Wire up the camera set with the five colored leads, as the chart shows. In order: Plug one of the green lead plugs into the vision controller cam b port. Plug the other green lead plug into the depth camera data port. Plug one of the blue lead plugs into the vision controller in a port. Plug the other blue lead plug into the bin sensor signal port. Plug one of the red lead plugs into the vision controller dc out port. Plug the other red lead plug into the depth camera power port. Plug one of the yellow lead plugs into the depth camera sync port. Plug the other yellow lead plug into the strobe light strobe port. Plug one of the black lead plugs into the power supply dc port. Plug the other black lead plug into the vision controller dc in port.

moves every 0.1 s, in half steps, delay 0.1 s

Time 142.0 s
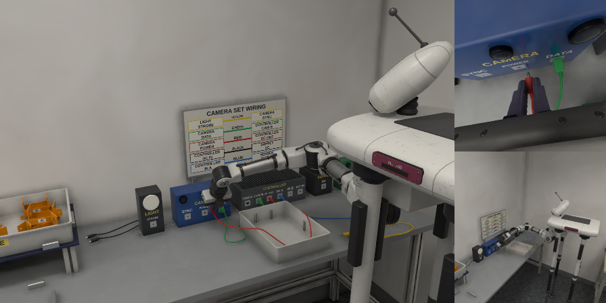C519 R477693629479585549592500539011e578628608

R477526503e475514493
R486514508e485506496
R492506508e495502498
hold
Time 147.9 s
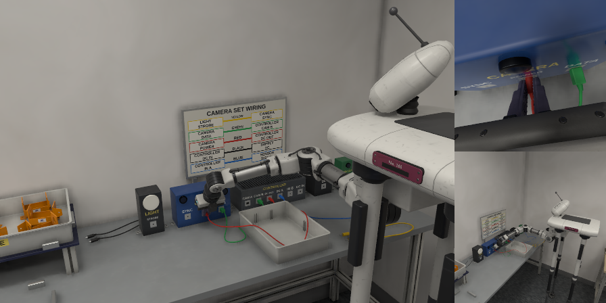C519 R470698634478583551592500539011e572633606

hold
R501502497
hold
hold
R501502497497500499515
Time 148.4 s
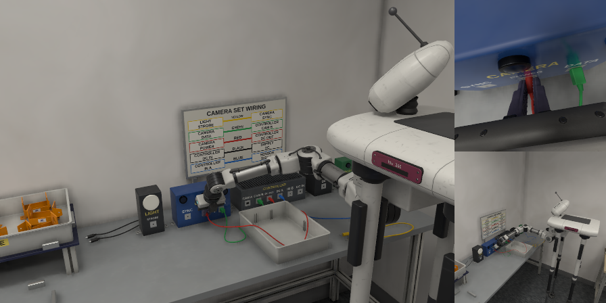C519 R470698634477582552592500539011e572632607

hold
hold
hold
hold
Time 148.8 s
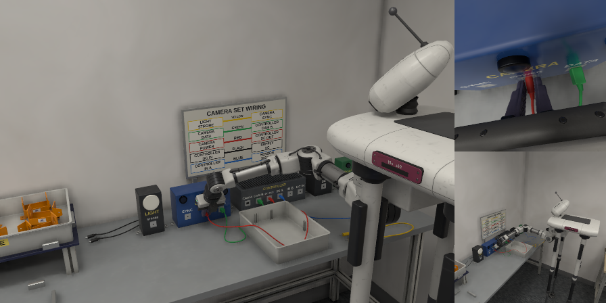C519 R471698634477583552592500540015e572632607

hold
R502486495500498500500
R507464490
R523446483500492500500
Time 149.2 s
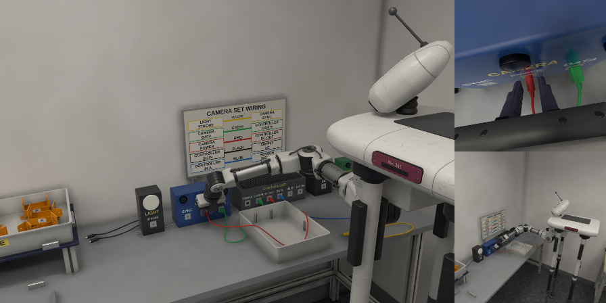C519 R471696633477583551591500540026e573631607

R549440476500484500500e566458515
R573450476500476500500e593456518
R592474476500472500500e615468517
R604494478499470498500e626482512
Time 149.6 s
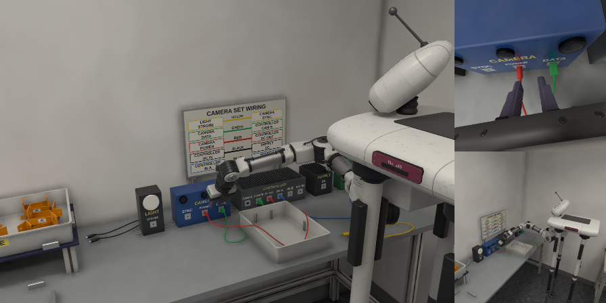C519 R483685628470583548585500552026e586623609

R607500479499468498500e635488503
R607500479500468500500e633494494
R608500476500468500500e632496483
R606500477497468499500e632494472
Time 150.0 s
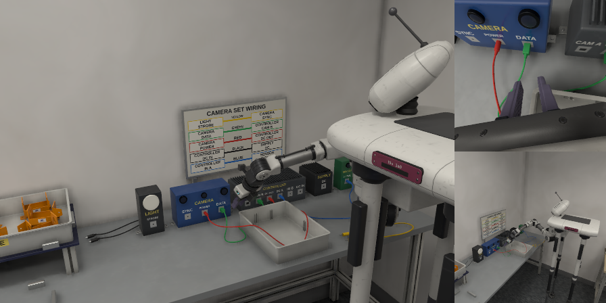C519 R506685623460582540571500570026e614620611

R607502479497468499500e633494460
R608502478500468500500e630496449
R608500478500468500500e627498437
R608500478499468498500e619498428
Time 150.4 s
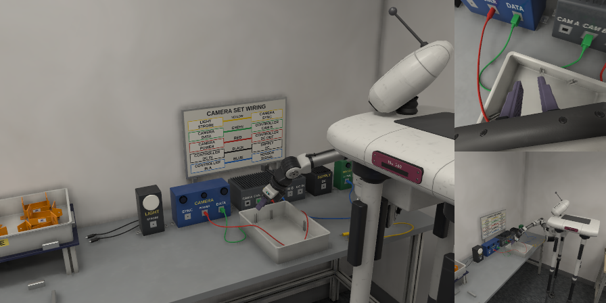C519 R529685619452583530552500585026e642619603

R608502478499468498500
R608500476500468500500
R608500476500468500500
R610502477500468500500
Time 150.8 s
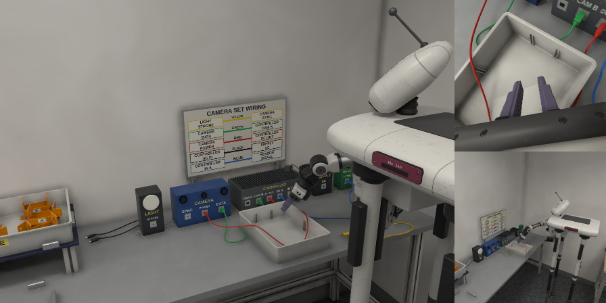C519 R552685614447583518531500595026e667620586

R610502477499468498500
R610502477499468498500e567546400
R610502477497468499500e555546403
R610502477498468501500e544546406
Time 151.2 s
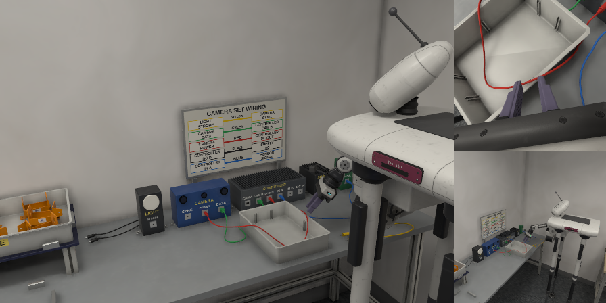C519 R573685609445583507511499599026e685629564

R610504477500468500500
R606516477499468498500
R598534479499466498500e513536446
R579546485499470498500
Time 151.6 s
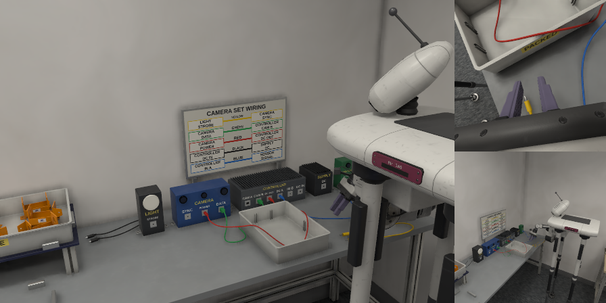C519 R598687604445583492484499599026e693639545

R552546490499478498500
R528534494499486498500
R512518497
hold
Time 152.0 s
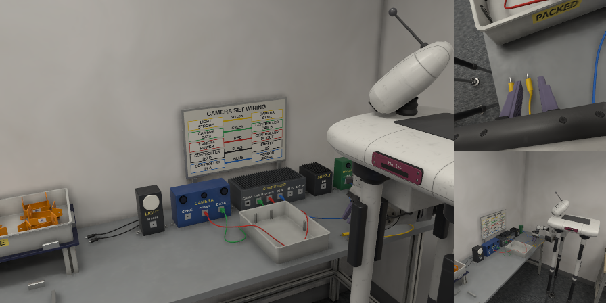C519 R608695602447583484471500596026e694645540

R500500500
hold
hold
R500522496499500503500
R501542493
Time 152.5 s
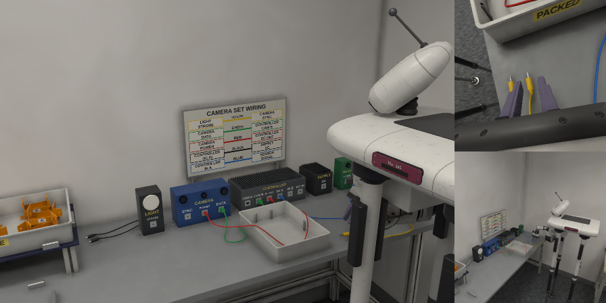C519 R608696602447583483470500595026e694645540

R501546493499500503500e499524492
R499540494499500503500e500516491
R496532495
R494526496
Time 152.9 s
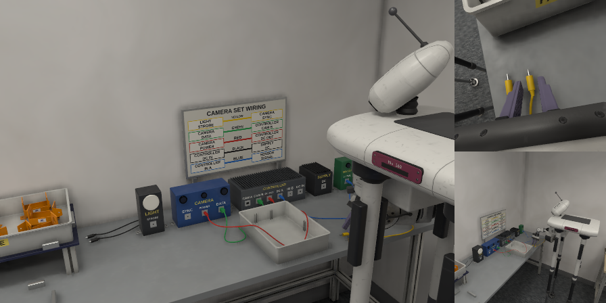C519 R608704601445582483470500595026e694651538

R495514498
hold
R500500500
R500500500500500500474
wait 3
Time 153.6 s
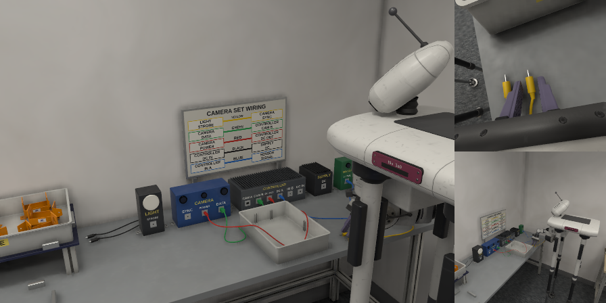C519 R607708600445582483470500595026e694652538

hold
hold
hold
hold
Re498516496
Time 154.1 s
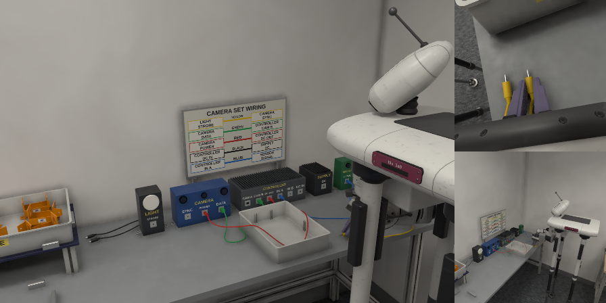C519 R607708600445582483470500595012e694652538

Re494544492
Re487568490
Re483576490
Re479576492
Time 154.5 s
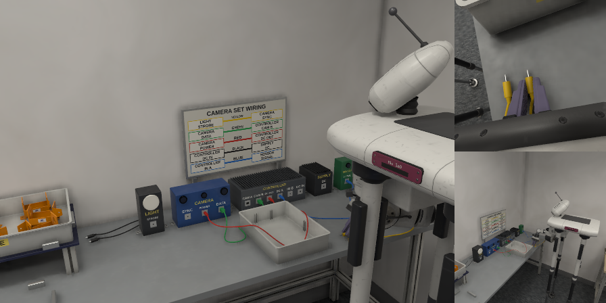C519 R607708600445582483470500595012e692661537

Re474574496
Re471574498
Re466572498
Re462570499
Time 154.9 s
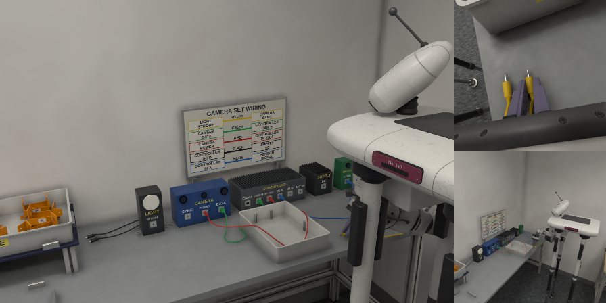C519 R608708600445582483470500595012e687677535

R498490501500502500500e470552502
R499468503503504501500e489518505
R499442503507506501500
R499418503508508503500
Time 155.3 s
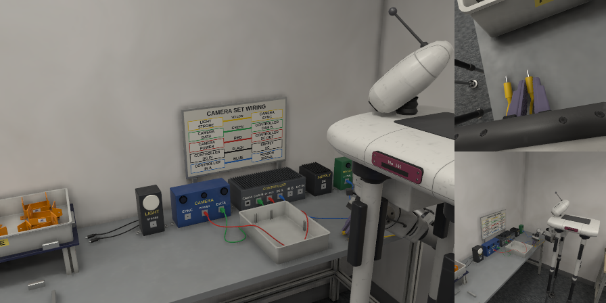C519 R607705600445582484471499596012e681687535

R498402505510510507500
R496394506510508509500e519460518
R494392505510508509500e520452520
R492392506511506510500e517452523
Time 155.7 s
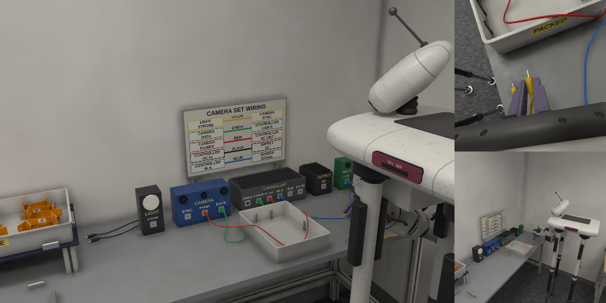C519 R607685601441581494478491597012e685681538

R492392506511504510500e515454524
R492392508510504513500e513452525
R491390509510504513500e511452526
R490390507510504513500e510450526
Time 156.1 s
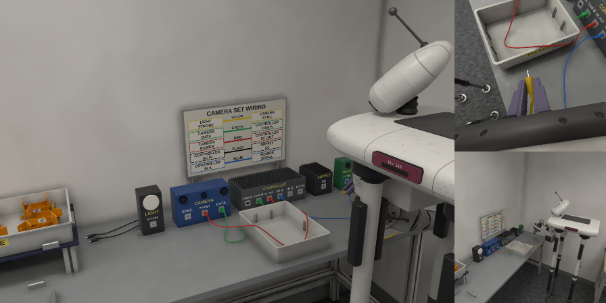C519 R606662602436577503483482597012e688670543

R492390506512504512500e510446522
R490390507512504512500e508444523
R491390509510504513500e504444524
R491390509510504513500e503446523
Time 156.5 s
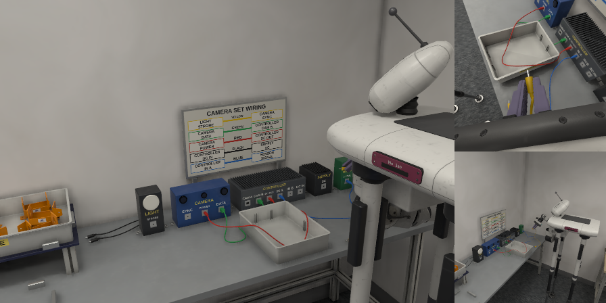C519 R604638604430571511487473595012e690658549

R492390508510504513500e502440519
R492390508510506513500e498440521
R492388508511508515500e497440517
R491390509511508515500
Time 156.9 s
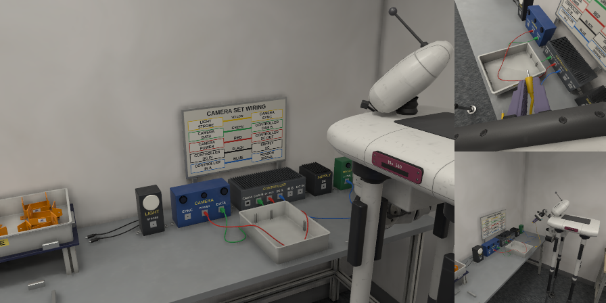C519 R602615605425563518493465593012e690645553

R491390509509510516500e495438509
R493390510509512516500e495434502
R495388509509512516500e491434504
R492388508509512516500e489438505
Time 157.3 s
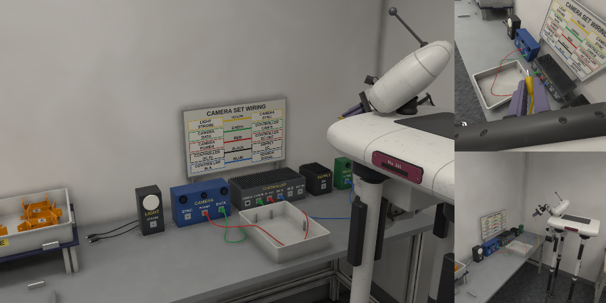C519 R600591607421554528504459591012e689632555

R492390508509514516500e487438501
R492390508511514515500e486436498
R495390509511514515500e484438498
R495390509513512514500e481438497
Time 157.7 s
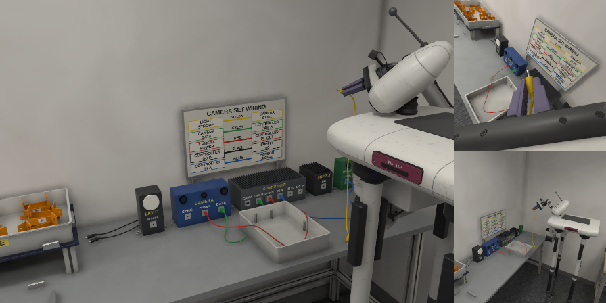C519 R599567608419543539517454587012e687618556

R495392509512512512500e479440496
R494396507512512512500e474442505
R494408507511512510500e474452510
R498430505508508508500e478466510
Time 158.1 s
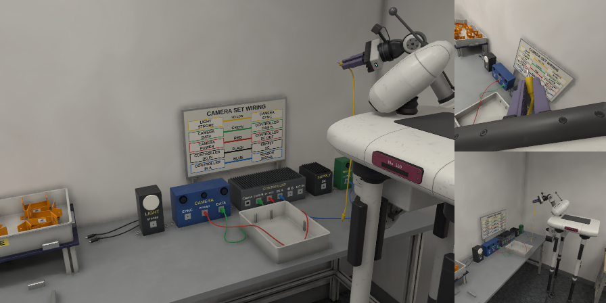C519 R597544610419532549529449581012e682604556

R499456503504506505500e483480512
R498480501
hold
R500500500501500502500
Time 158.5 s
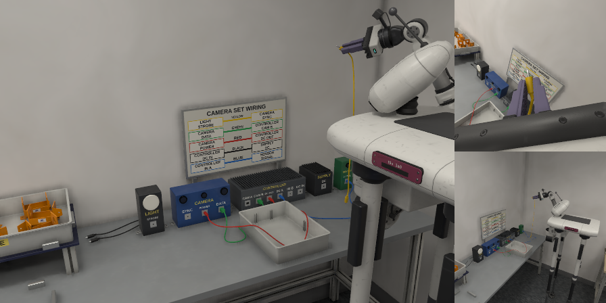C519 R597533610420527554535447577012e678599558

hold
hold
hold
hold
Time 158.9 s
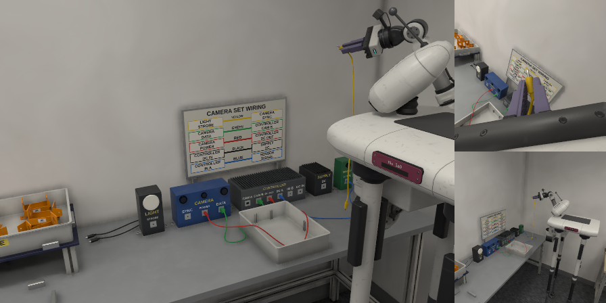C519 R597533610420526554535447577012e678599558

hold
hold
hold
hold
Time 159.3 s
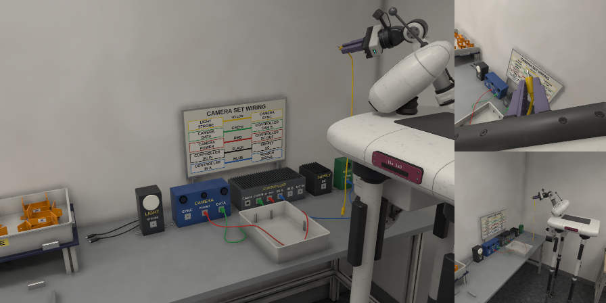C519 R597533610420526554535447577012e678599558

hold
hold
hold
hold
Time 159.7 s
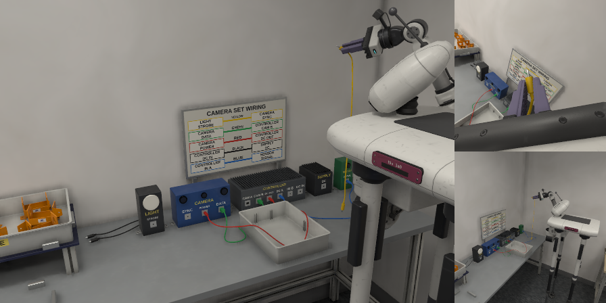C519 R597533610420526554535447577012e678599558

hold
hold
hold
hold
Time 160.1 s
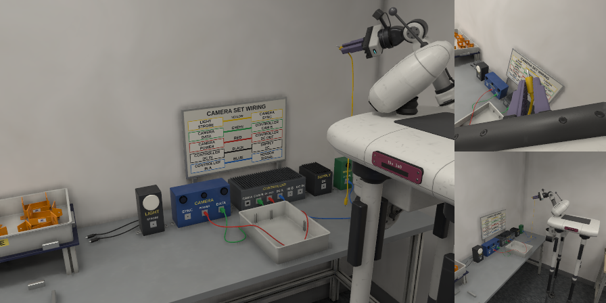C519 R597533610420526554535447577012e678599558

hold
hold
hold
hold
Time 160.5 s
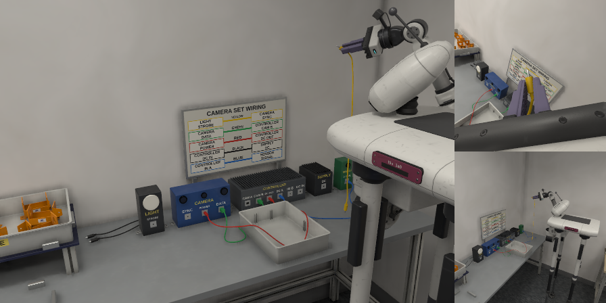C519 R597533610420526554535447577012e678599558

hold
hold
hold
hold
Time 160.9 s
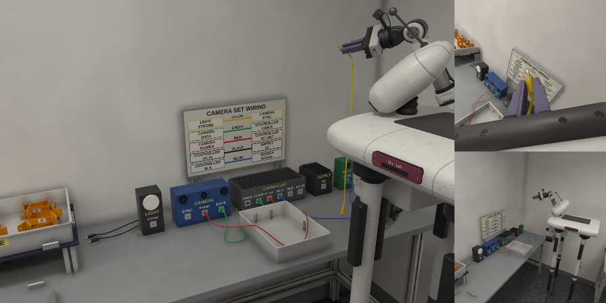C519 R597533610420526554535447577012e678599558

hold
hold
hold
hold
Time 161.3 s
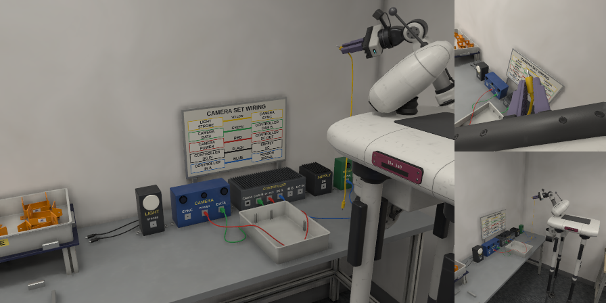C519 R597533610420526554535447577012e678599558

hold
hold
hold
hold
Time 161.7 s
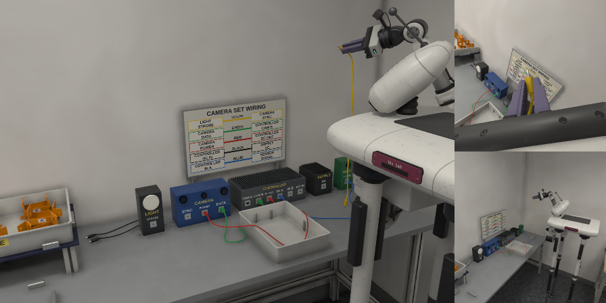C519 R597533610420526554535447577012e678599558

hold
hold
hold
hold
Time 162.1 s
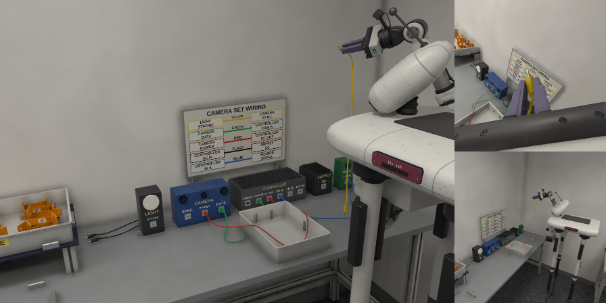C519 R597533610420526554535447577012e678599558

hold
hold
Re496504515
Re489512535
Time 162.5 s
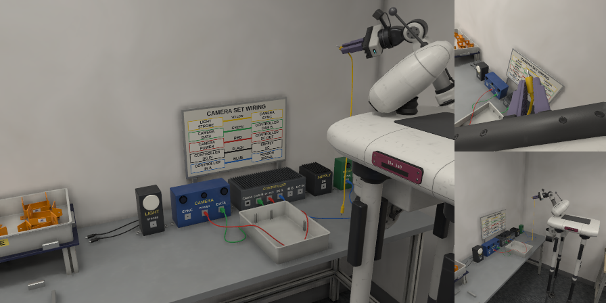C519 R597533610420526554535447577012e678599558

Re484516547
Re480514548
hold
R500500500
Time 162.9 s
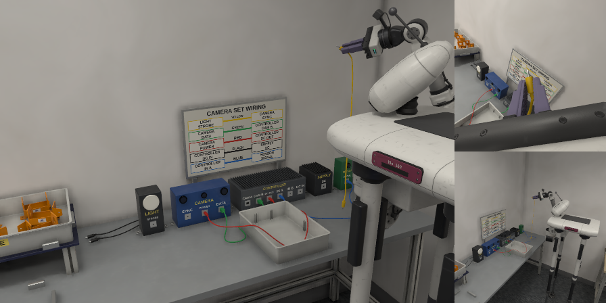C519 R597533610420526554535447577012e675602567

hold
hold
hold
B500501500
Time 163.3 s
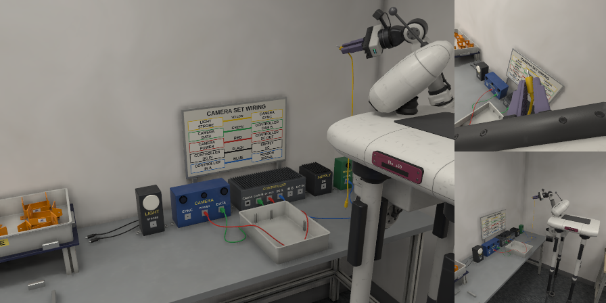C519 R597533610420526554535447577012e675603567

B500504500
B501507500
B501510500
R498500501 B501513500
